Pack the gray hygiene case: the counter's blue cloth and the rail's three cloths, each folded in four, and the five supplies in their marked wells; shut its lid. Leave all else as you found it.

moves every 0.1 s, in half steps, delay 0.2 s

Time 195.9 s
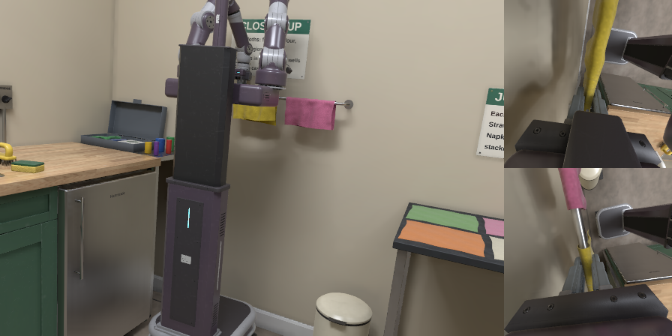C510 R525503754500600500459500409018e522390712 L487503772500600500459500409016e457392740

R499500497500502500496
hold
R497500496500500500496
hold
hold
R499496497 L499496497
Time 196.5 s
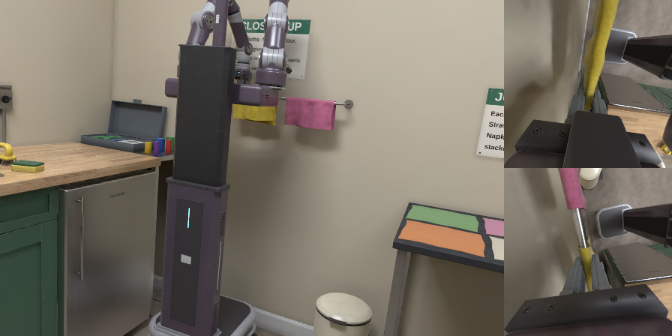C510 R525503754500600500459500409016e522390712 L487503772500600500459500409016e457392740

R499494497 L499494497
R499492497 L499490497
R499488497500500500505 L499488497
R499486497 L499486497
R499486497 L499486497
R499486497 L499486497
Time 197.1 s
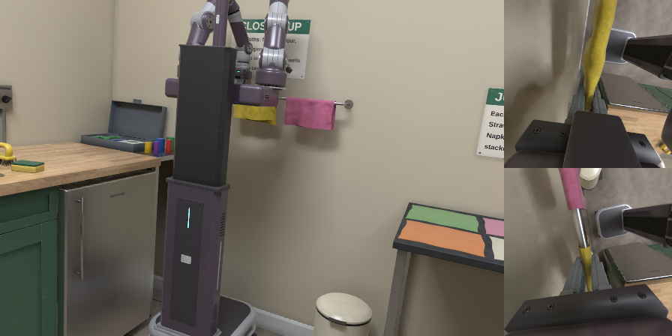C510 R525502754499600500458499409016e522390711 L487502772500600500459500409016e456391739

R499486497 L499488497
R497488496 L499490497
R496486498 L499490497
R499488497 L498490499
R499494497500500500497 L498492499500500500505
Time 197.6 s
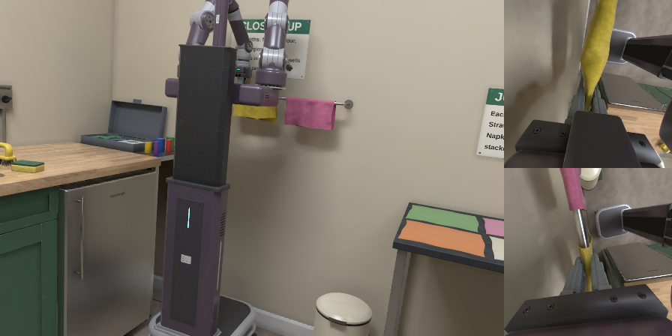C510 R525499754500600500459500409014e522389709 L487499772500600500459500409016e455390738

R499496497 L499496497500500500505
R498496499500500500497 L499496497500500500505
R498494499 L498498499500500500505
L498496499500500500505
R498496495 L498496499500500500505
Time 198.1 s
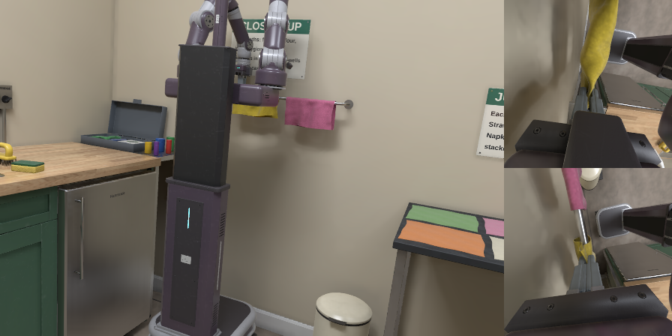C510 R525497755500600500459500409003e522388708 L487497772500600500459500409007e455390737

R499494497 L498496499500500500505
R499496497 L499498497500500500505
hold
hold
hold
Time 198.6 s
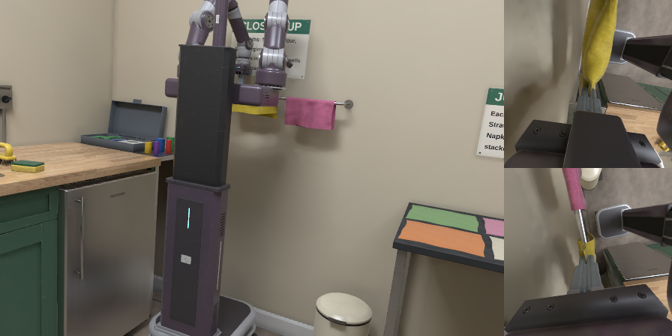C510 R525497754500600500459500409002e522388707 L487497772500600500459500409002e454389737

hold
hold
hold
hold
hold
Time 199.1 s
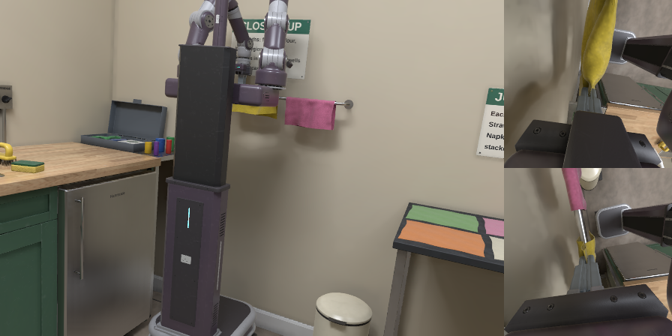C510 R525496754500600500459500409002e522388707 L487497772500600500459500409002e454389737

hold
L497500496
hold
hold
hold
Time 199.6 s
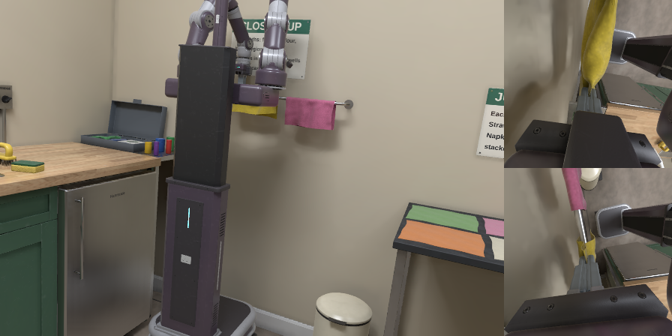C510 R525496754500600500459500409002e522388707 L487497771500600500459500409002e454389737

hold
hold
hold
hold
hold
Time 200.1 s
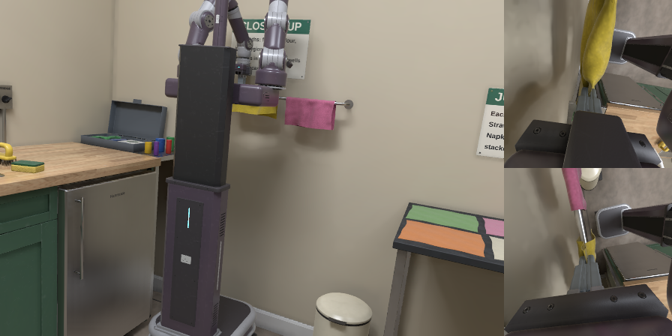C510 R525496754500600500459500409002e522388707 L487497771500600500459500409002e454389737

hold
R499490497503500499500 L499490497503500499500
R499480497505500498500 L499478497505500498500
R499466497509500496500 L499466497509500496500
R497458496510500494500 L497460494509500496500
R497456496513500493500 L497456494512500495500
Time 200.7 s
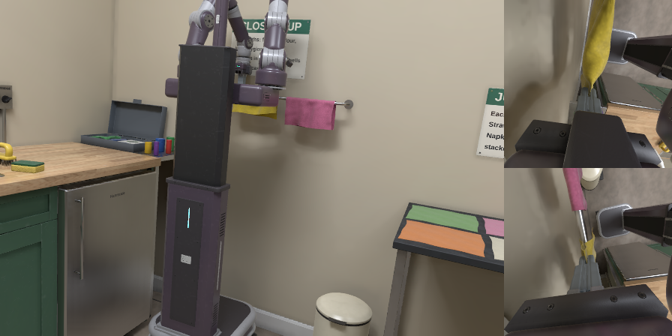C510 R525494754501600502459502409002e521386703 L487494772501600502459502409002e451388733

R498458495514500494500 L497454494514500494500
R498456495515500492500 L498454495517500493500
R497456492517500493500 L497456492518500491500
R496454491518500491500 L496456491518500491500
R496456491518500491500 L496456491518500491500
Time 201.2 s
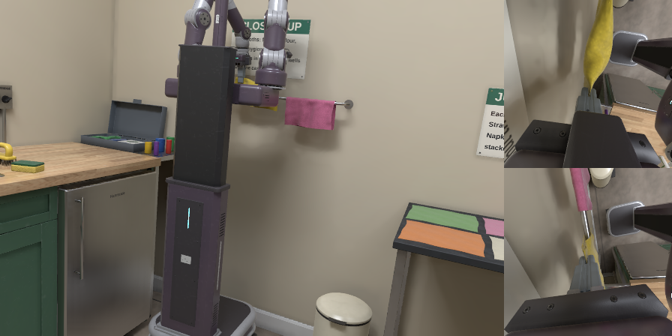C510 R525483754507599515459516410002e520383688 L487483770507599515460517410002e442384723

R496464491515500492500 L496464491514500494500
R497476492512500495500 L497474494512500495500
R499486497 L499486497
hold
hold
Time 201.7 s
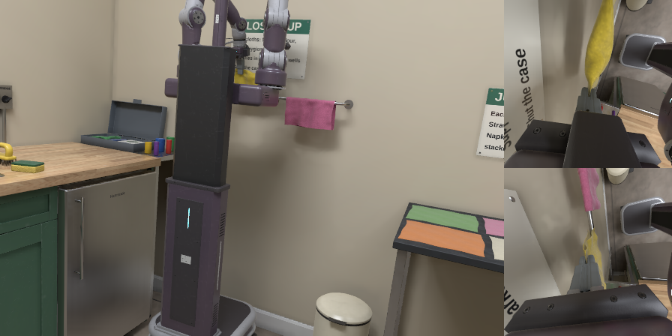C510 R524474751513595528461531413002e521383676 L486474768513595528461531413002e433383715

hold
hold
hold
B498500503
B492503513
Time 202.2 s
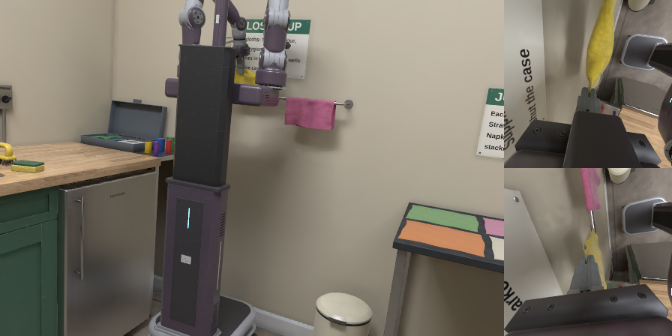C510 R524474752513595528461531413002e521383676 L486474769513595528461531413002e433383715

B482506530
B472509547
B465511560
B460513566
B459513568
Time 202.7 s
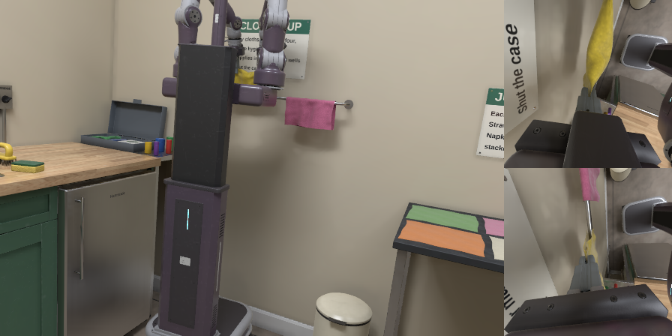C510 R512474751509595529469530410002e515383673 L473474764509595529470530410002e422383701

B462512563
B469510554
B478508539
B488504521
B496501509
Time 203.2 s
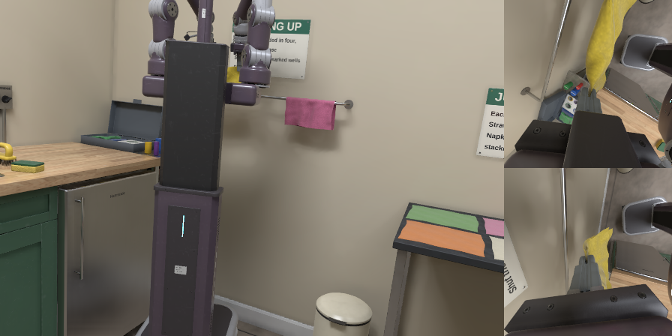C510 R483473740504595531490531406002e504383668 L441473744504595531491531406002e408383676

B500501512
B500503524
B499506537
B499507549
B498509559
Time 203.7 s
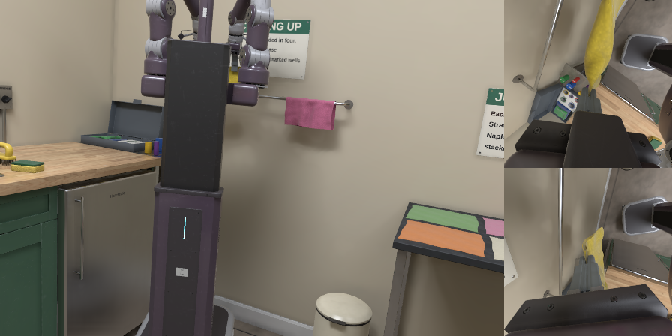C510 R477474742501595531497531405002e501383671 L436474743501595531497531405002e406383672

B497510567
B497511573
B498510577
B498510580
B497511580
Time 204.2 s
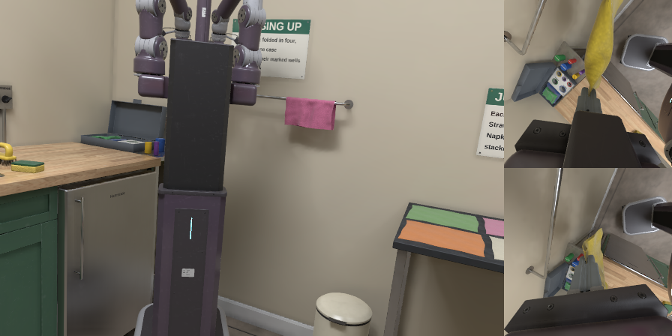C510 R451474742494595530519531407002e492383681 L411474734494595530519531407002e399383658

B497511578
B497510573
B498509567
B498509559
B498507549
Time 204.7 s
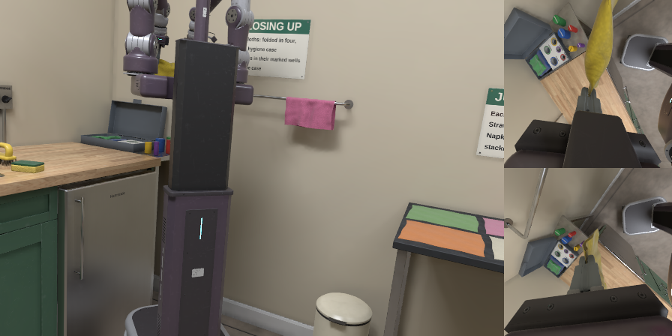C510 R423474737486595527544531415002e479383688 L386474718486595527544531416002e396383641

B499505538
B499503525
B500502513
hold
hold
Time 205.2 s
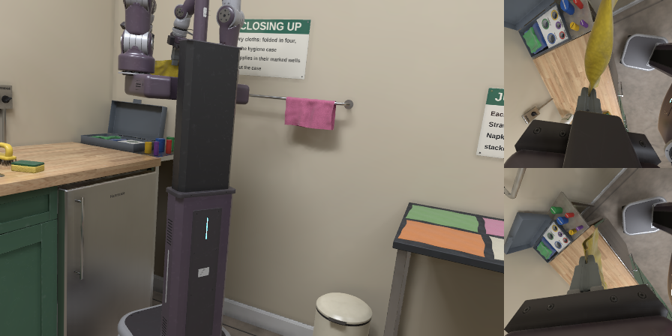C510 R409474731482595525555531423002e472383691 L375474706482595525556531423002e395383634

hold
hold
hold
hold
R501502498 L501502498
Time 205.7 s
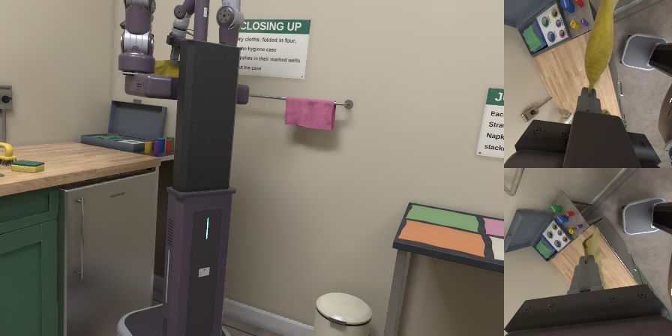C510 R409474731482595525556531423002e472383691 L375474707482595525556531423002e395383634

R500514500e500514500 L500514500e500514500
R500530500e500532500 L500530500e500532500
R500544500e500544500 L500544500e500544500
R500552500e495544502 L500552500e500546504
R500550500e495544502 L501550498e500544504
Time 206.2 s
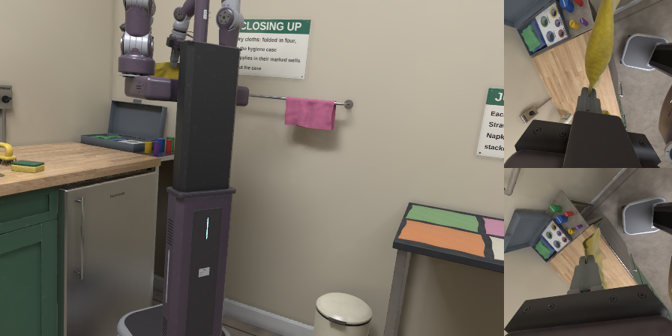C510 R409478731482595525556531423002e472388691 L375478706482595525556531423002e395388634

R500546500e497544501 L501546498e499542502
R501540498e503544499 L501542498e500542500
R501538498e503542499 L500538500e501544498
R501528498e508542497 L500526500e502544492
R501514498e506526497 L500512500e502526492
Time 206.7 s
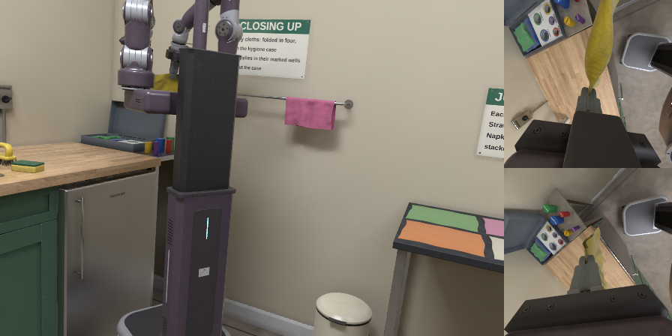C510 R409491731482595525555531423002e471399691 L375491706482595525556531423002e395400635

hold
hold
hold
hold
hold
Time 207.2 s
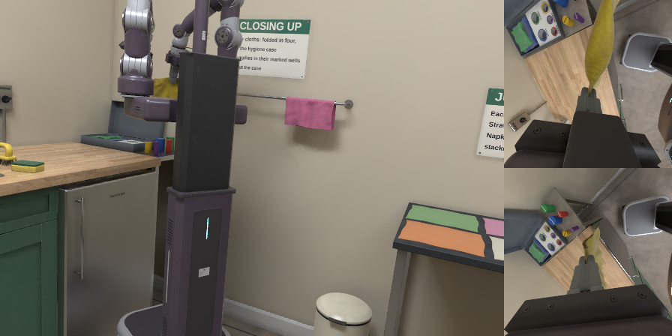C510 R409494731482595525556531423002e472403691 L375493706482595525556531423002e395403634

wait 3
R485508503502498501500 L487508500502498501500
R464518508504494502500 L470518502504494502500
R440532516504490505500 L448530505504490505500
R422538520506488505500 L435538507506490505500
R416544522506488505500 L430544509506488505500
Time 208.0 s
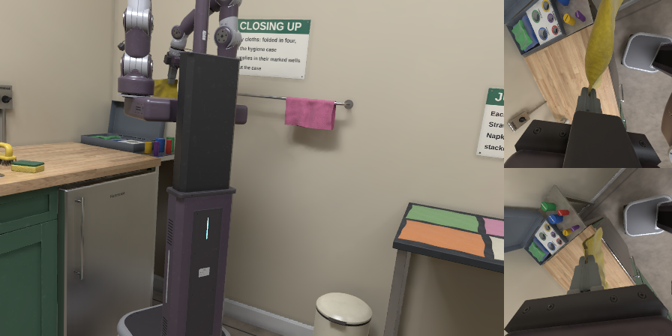C510 R404496732481595526557532425002e465403694 L371496707481595526558533425002e395403637

R416544522508488506500 L428544508506488505500
R419546521507488508500 L430544509507488508500
R419546521507486508500 L434544511507488508500
R421546522507486508500 L435546511507486508500
R420546524507486508500 L435546511507486508500
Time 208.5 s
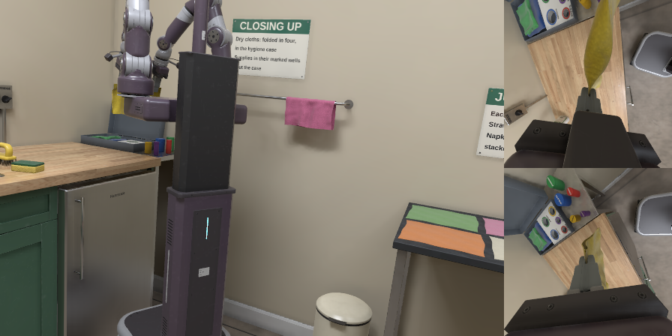C510 R383508738474592528563539433002e443409703 L353508709473592528563539433002e388406650

R422546525506488510500 L437546512507488508500
R422546525506488510500 L437546512507488508500
R424546526506486510500 L437546512507486508500
R424546526509486509500 L439546513507486508500
R425546527509488509500 L441548514507488508500
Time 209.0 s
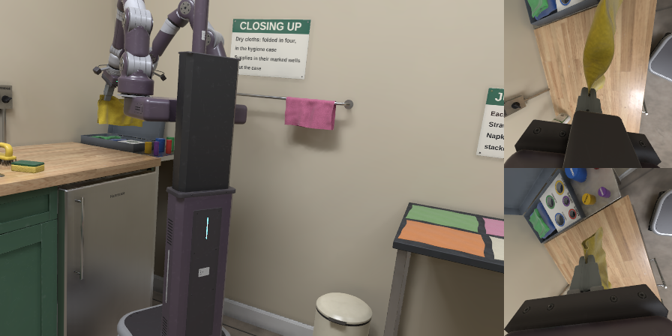C510 R362522744465589529568546442002e424420710 L336521713465589530568546443002e379417660

R423546527506488510500 L441548514507488508500
R422544529506486510500 L440546516506486510500
R421542531506486510500 L439546518504486509500
R421542531504486509500 L441544519504486509500
R421542531504486509500 L441544519506486510500
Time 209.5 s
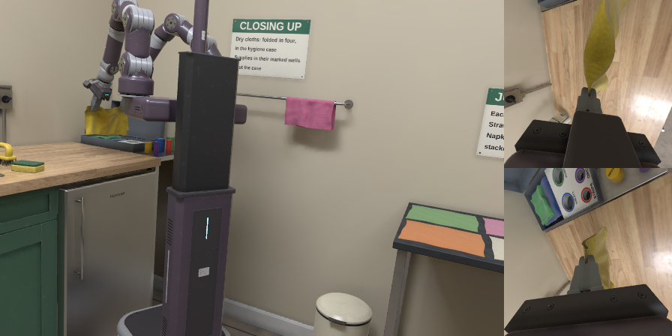C510 R342535751456585529571553453002e410437716 L319534717456585529571553453002e372434665

R421544531506486510500 L442544521506486510500
R423544530506488510500 L444548521506488510500
R428550530504488509500 L447552520504488509500
R435552529503490511500 L450554522504490509500
R451548524502492510500 L460548520504494509500
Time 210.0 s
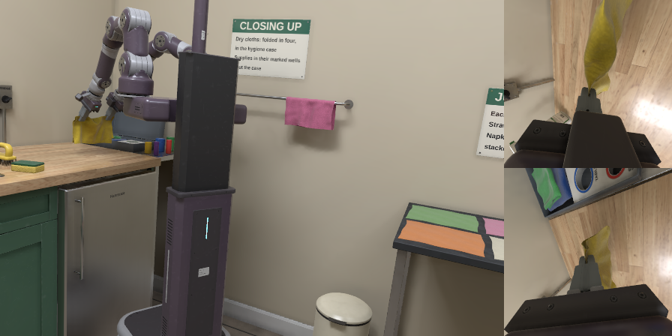C510 R322548759447580528572560464002e400458721 L303547722447580527572560464002e365453670

R469536516503496508500 L475538514504496509500
R486518506 L490518506
L499502502
hold
hold
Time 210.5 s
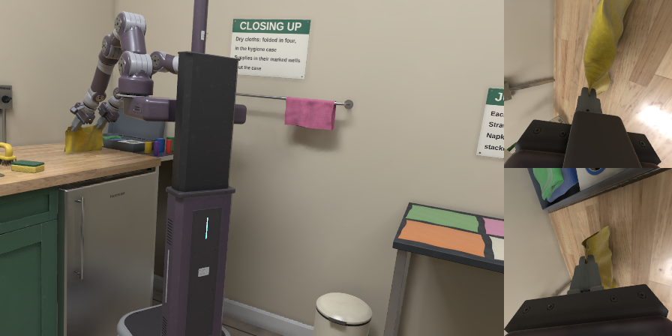C510 R312558763442577526570564468002e397472724 L295557726441577526570564468002e362464672

hold
hold
R502498501 L502498501
R504498502 L504496502
L504496502
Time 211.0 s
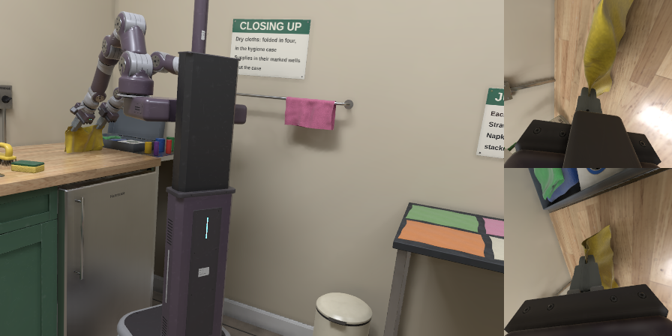C510 R312558763442577527570564468002e397472724 L295557726441577526570564468002e362465673

hold
L503498499
hold
R504502497 L504502497
R508512497 L508514497
